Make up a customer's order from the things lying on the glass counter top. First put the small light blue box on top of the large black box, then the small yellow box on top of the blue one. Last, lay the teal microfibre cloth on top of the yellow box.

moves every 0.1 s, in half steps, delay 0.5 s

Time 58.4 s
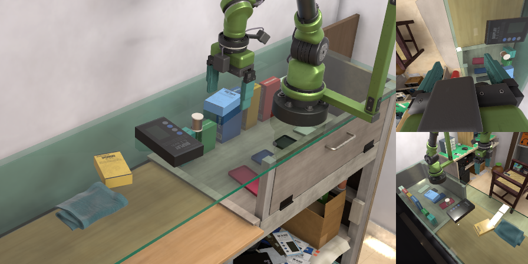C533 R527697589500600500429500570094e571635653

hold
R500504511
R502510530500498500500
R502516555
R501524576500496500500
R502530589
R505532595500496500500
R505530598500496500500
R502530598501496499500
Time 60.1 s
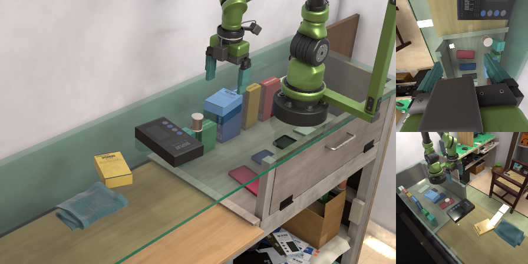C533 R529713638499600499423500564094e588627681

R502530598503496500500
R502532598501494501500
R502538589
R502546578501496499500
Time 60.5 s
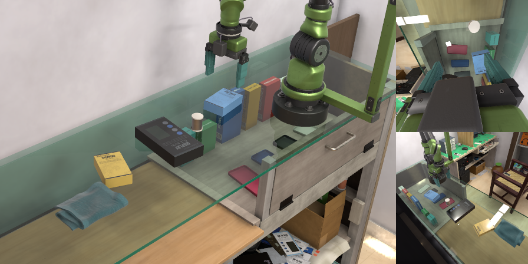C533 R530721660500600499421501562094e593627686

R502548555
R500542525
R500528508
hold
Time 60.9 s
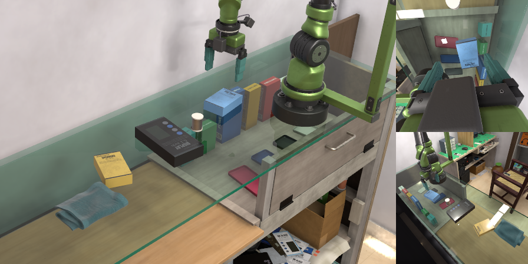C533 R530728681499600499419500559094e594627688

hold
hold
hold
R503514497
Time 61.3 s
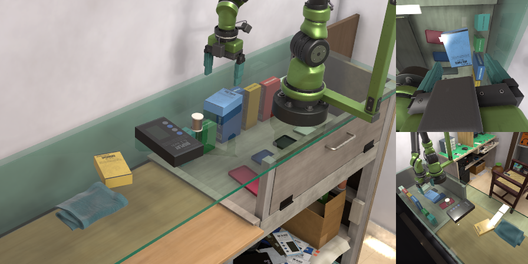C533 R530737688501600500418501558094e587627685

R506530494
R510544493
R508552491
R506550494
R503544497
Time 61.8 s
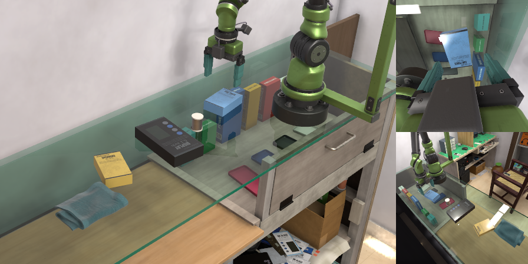C533 R531738688500600500418500558094e586627684

R503540500
R501534501499500501471
R500522500
R500512500
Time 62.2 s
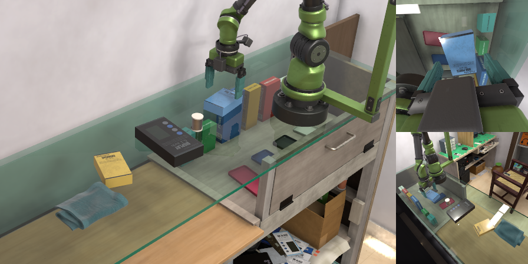C533 R532749687501600500418500558094e576628679

hold
R500502500
hold
hold
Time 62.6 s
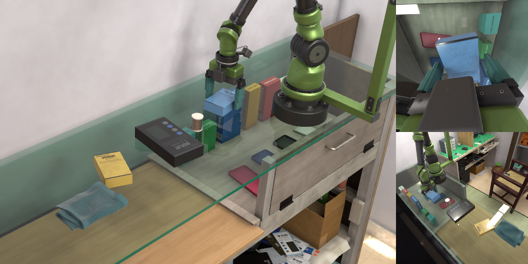C533 R532756687500600500418500558094e568630676

hold
hold
R500478500
R499454496
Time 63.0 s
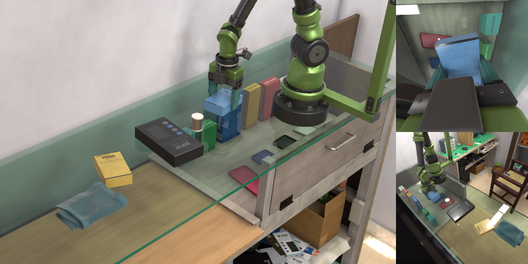C533 R532757687500600500418500558068e567630676

R489434483
R480426472501502499500
R479448470501514499500
R483476475500528500500
R486490477500534500500
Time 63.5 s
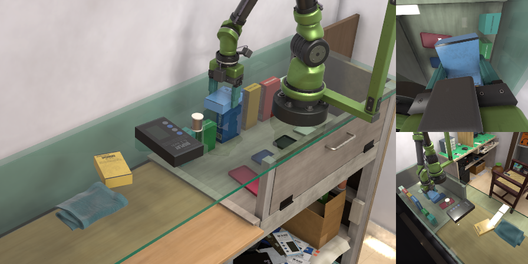C533 R532752686500600499418500558068e573629678

R484494476500536500500
R479498470499536501500
R476500465499538501500
R474500461500536500500
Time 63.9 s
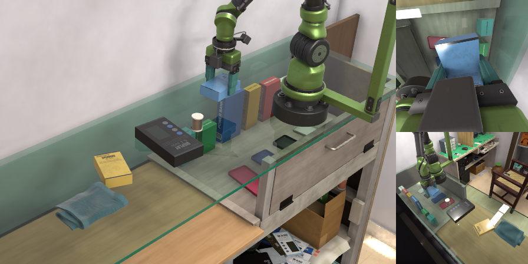C533 R528741680500600500425500566068e582627681

R473500459500536500500
R473500459500536500500
R473498459500536500500
R473498459499536501500
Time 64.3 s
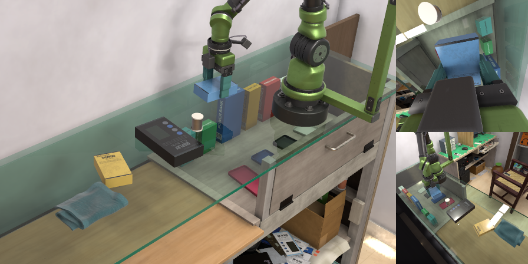C533 R524740674500600500447500585068e579628678

R473500459499538501500
R471500458500538500500
R471500458500536500500
R471500461499536501500
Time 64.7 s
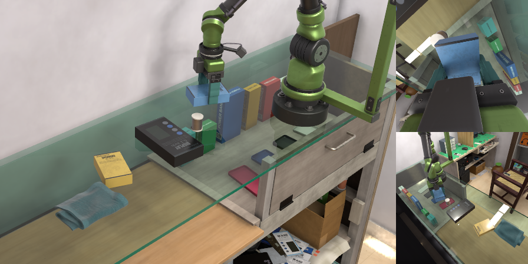C533 R518740665500600501472500596068e574629672

R471500461499536501500
R473500459500536500500
R473500459500536500500
R473498459500536500500
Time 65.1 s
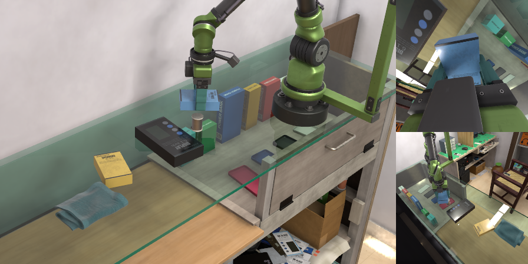C533 R512740655500600501501499600068e569631666

R473498459500536500500
R473500459499536501500
R473500459499536501500e488522463
R471500461500536500500
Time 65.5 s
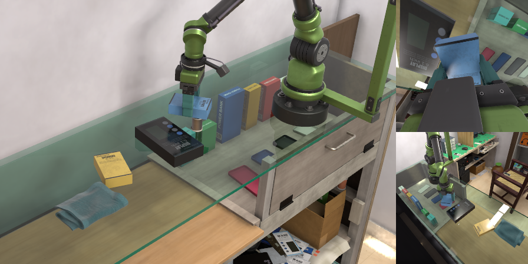C533 R505740646500600500529500596068e565635659

R474500461500536500500
R477500466499536501500
R481502473499532501500
R484510479500520500500
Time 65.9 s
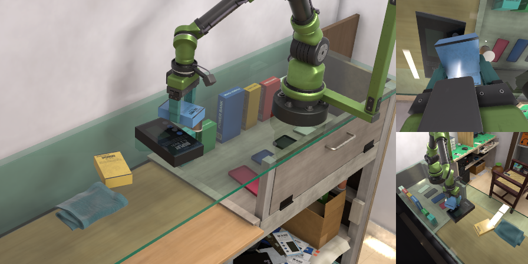C533 R499740637500600500554500584068e562639652

R489518483
R494514492
R499504499
hold
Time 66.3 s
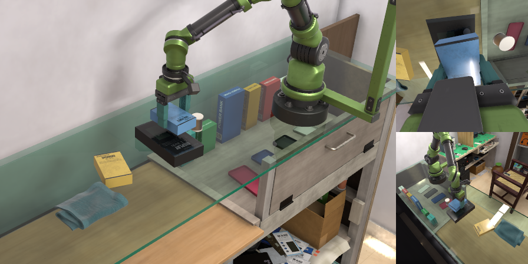C533 R494740630500600500575500566068e560643645

hold
R500512500
R500524500500502500500
R500526500
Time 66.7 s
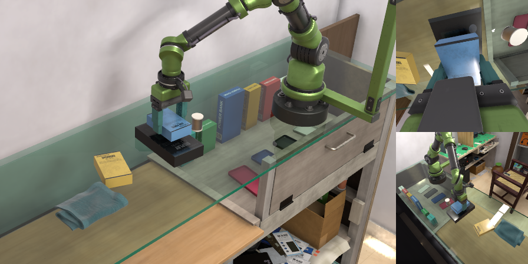C533 R493743627500600500577500564068e558646643

R500520500500500500526
R500512500
hold
hold
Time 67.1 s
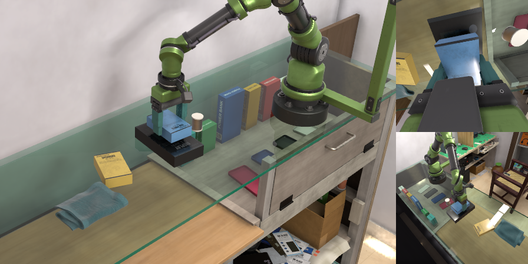C533 R493746627500600500577500564068e557647642

hold
hold
hold
hold
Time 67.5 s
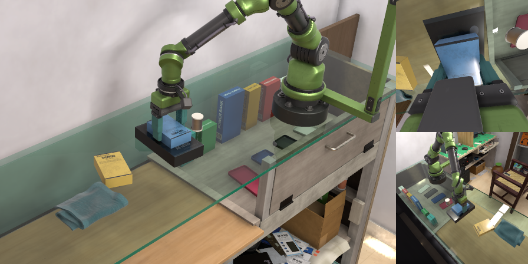C533 R493748627500600500577500564078e556648641

R500480500
R499458499
R490440487499502501500
R476434473499504501500
R453456454499512504500
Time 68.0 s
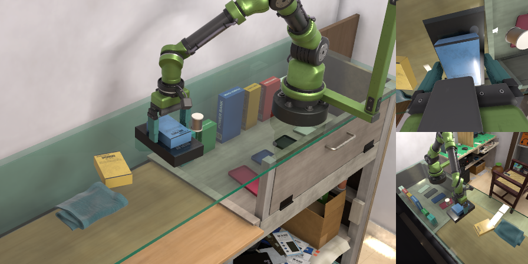C533 R493748627500600500577500564094e556648641

R434484435496518507500
R427498426494518509500
R426502424494518509500
R425502426494518509500
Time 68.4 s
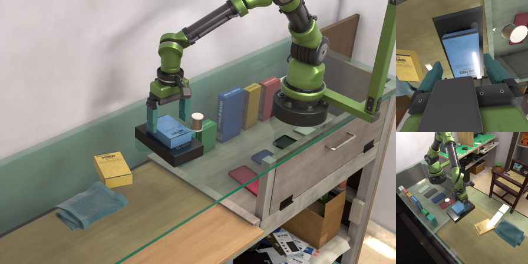C533 R490736624499600499578501562094e558645643

R426502427494518509500
R434510435496516507500
R446520447496514507500
R462528462496510504500
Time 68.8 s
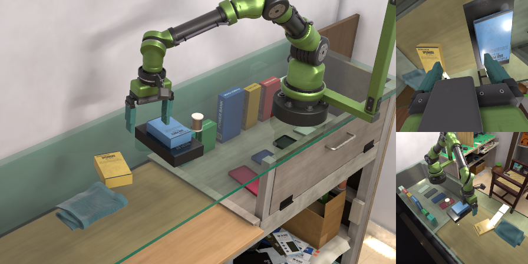C533 R475734609494600497586507551094e550657636

R477534480
R489528492
hold
hold
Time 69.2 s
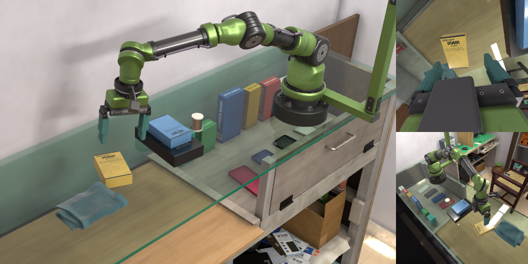C533 R461736595488599496591513540094e537677634

hold
R500502500
R500516500
R500530500
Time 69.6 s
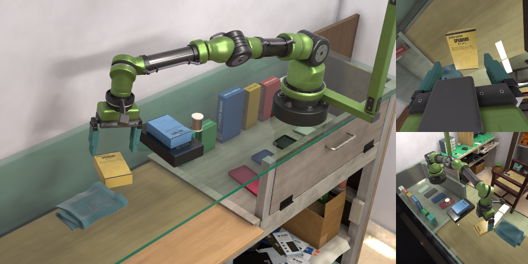C533 R458741592488599495592514538094e532686635

R500540500
R500546500
R500544500
R500538500500500500472
R500524500
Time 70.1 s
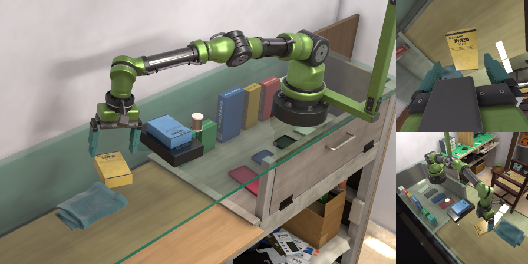C533 R458743592487599495591514538094e533686634

R500512500
R500506500
hold
hold
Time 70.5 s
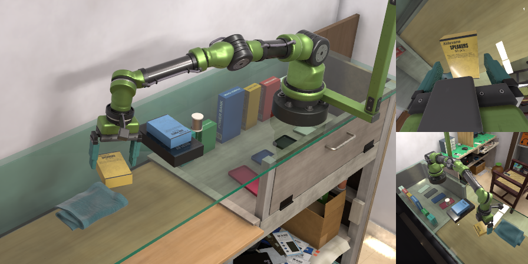C533 R458753592487599495591514538094e533689633

hold
R500502500500500500495
hold
hold
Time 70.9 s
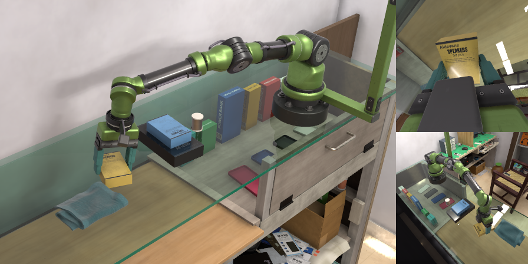C533 R458755592487599494591514538070e533689633

R501482501
R503456503
R509428506
R517414517
R531420531500494500500
R544438546500488500500
R557460559501484499500
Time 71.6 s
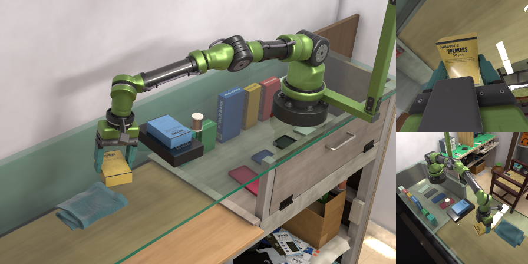C533 R458751592487599494591514538070e534686633

R567480569503482500500e567408521
R575494574501480499500e567416529
R576500577501482499500
R571502576501482499500
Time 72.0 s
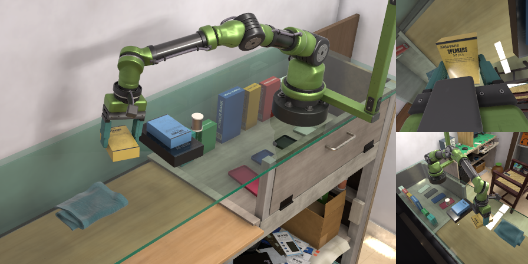C533 R465734599487599493590515542070e543667634

R568502570501482499500
R553506555501486499500
R531512534500492500500
R514512517
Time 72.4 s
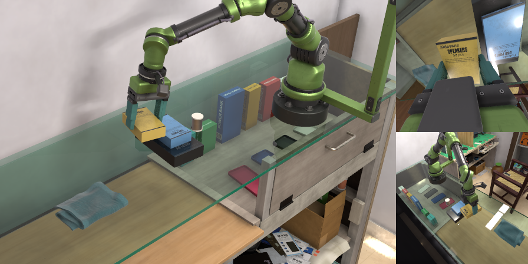C533 R480732615488599492583514554070e557648641

hold
hold
hold
hold
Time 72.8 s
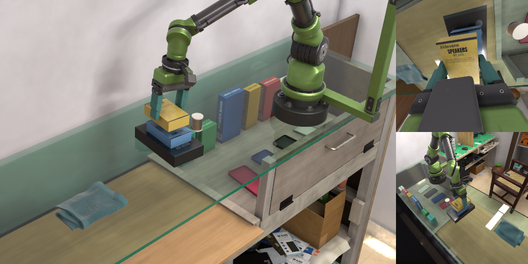C533 R492733627489599491577514563070e564639650

R499512499
R499524499
R500526500
R500520500500500500524
R500512500
hold
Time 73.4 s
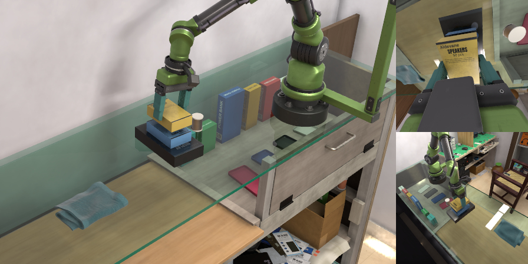C533 R492734627489599491577514563070e564639649

hold
hold
hold
hold
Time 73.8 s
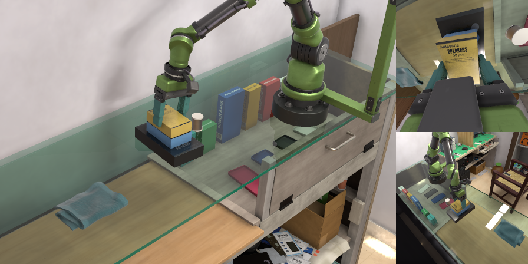C533 R492739627489599491577514563070e562641648

hold
R500480500
R499458499
R494446489501496501500
R489444480503490503497
R484462476501482507500
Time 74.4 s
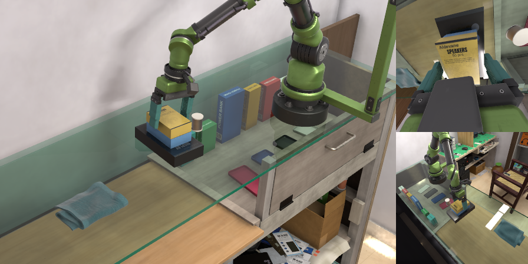C533 R492739627489599491577514563094e562641648

R483486472503474511494
R480498466504468513500
R476500459503468514500
R474500458503468514500
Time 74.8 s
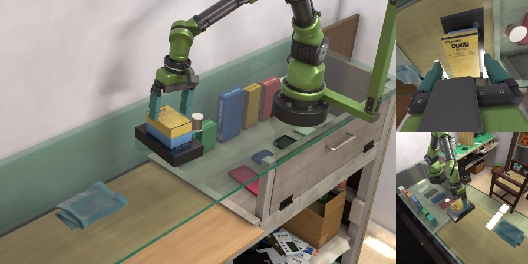C533 R492730626488599491575515565094e565638650

R474500458503468514495
R476500459503468514500
R474500458503468514500
R474500458503468514500
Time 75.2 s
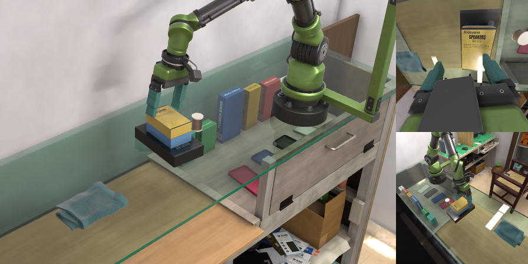C533 R487727619482598491559518579088e564640648

R476498456503468514495
R476498456503468514500
R476498459503470514500
R477500458503470514500
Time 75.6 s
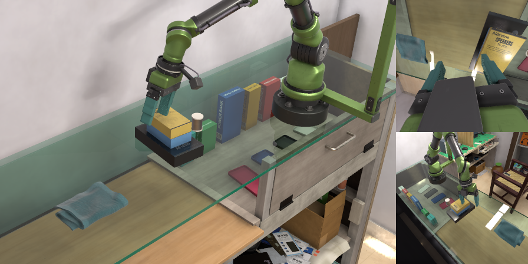C533 R482727609474596487535521591083e562642645

R476498456503468514495
R476498456503468514500
R476498456503468514500
R476500456503468514500
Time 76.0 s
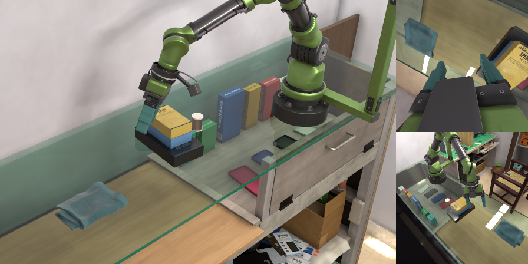C533 R476726600468593483510521597078e558646643

R477498458503468514495
R477498458504468516500
R476498456504468516500
R477498455504468513500
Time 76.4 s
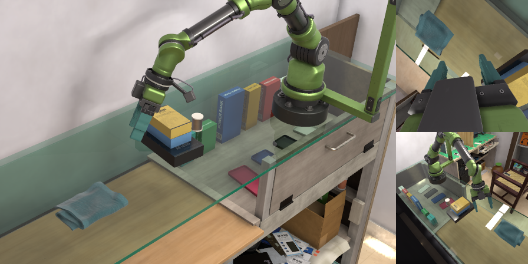C533 R471726590463590477483518597073e554649641

R478500459503470511495
R483502463503470514500
R484502470503470514500
R487512470501474510500
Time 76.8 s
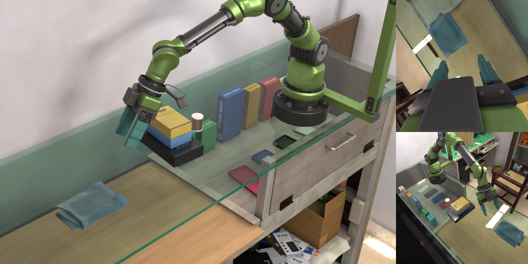C533 R466726580460587470458512590068e549654639

R484524470501482507500
R489532477500490506500
R493534490
R497522497
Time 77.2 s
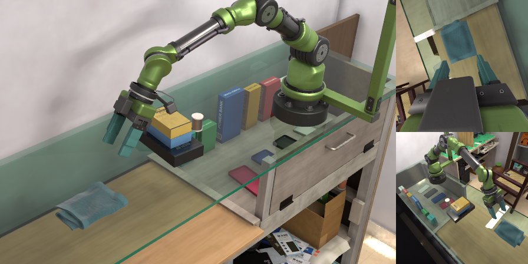C533 R461726571459583463437504578063e544660639

hold
hold
hold
R494512492500500500496
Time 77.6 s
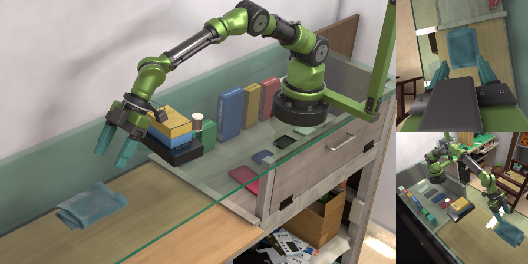C533 R458731566460582459428500570063e540666637

R484528485499500501490
R477544478496500504500
R473552473494500506485
R473552473494500506500
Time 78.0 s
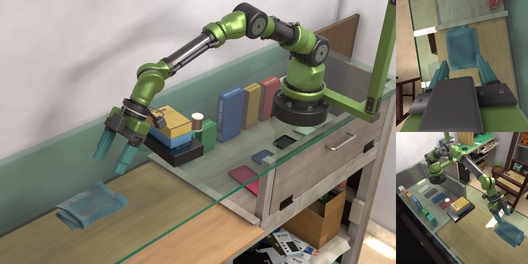C533 R458733566460582459428500570063e540667637

R477546478494500506500
R483540483
R486534486497500503500
R490530490
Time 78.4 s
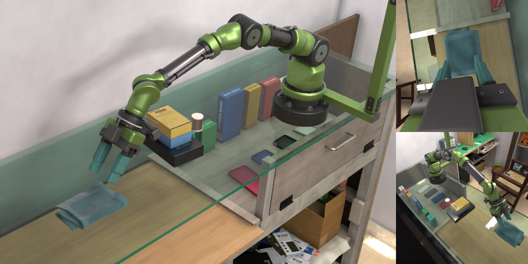C533 R454742561458580457428500570048e536677634

R493526493
R496516496499500501500
hold
hold
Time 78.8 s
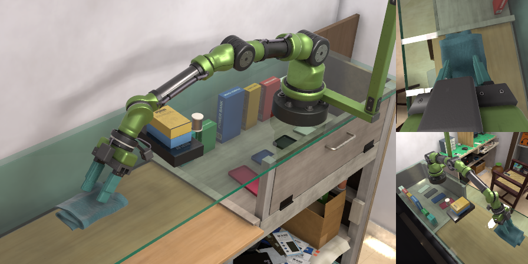C533 R449751557456577455428500570048e533690632

R501508501501500499490
R501506501501500499490
R503506503501500499490
R503508503
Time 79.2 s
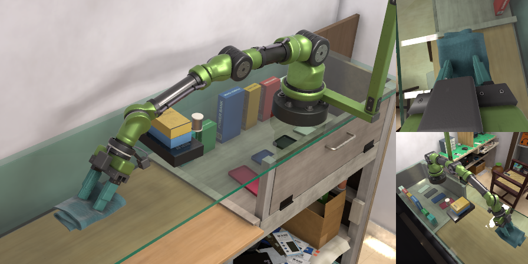C533 R448754556455576454428500570048e533694632

R503508503500500500490
R504508504500500500490
R504508504501500499490
R504508504
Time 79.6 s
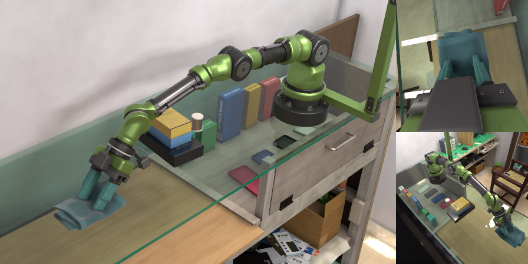C533 R448754556455576454428500570039e533694632

R504510504501500499490
R503510503501500499490
R503508503501500499490
R503508503501500499490
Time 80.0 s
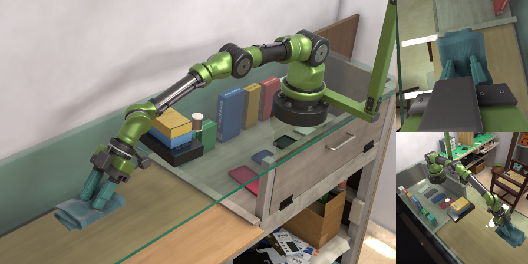C533 R449754557455576453428500570034e533692632

R503510503501500499490
R503510503501500499493
R503508503503500497494
R503508503503502497495
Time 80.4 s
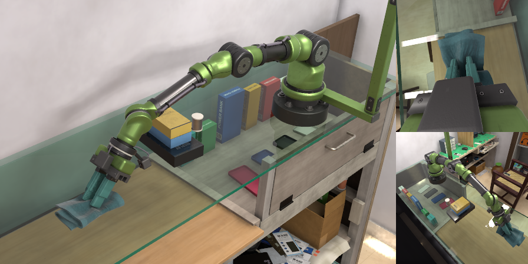C533 R449754557454576453428500570019e533692632

R503510503501502499495
R503510503501500499495
hold
R503508503
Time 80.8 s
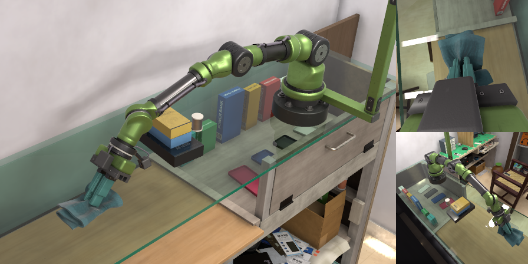C533 R449754557455576453428500570010e533692632

R503496503
R503476503
R503444503
R503416503
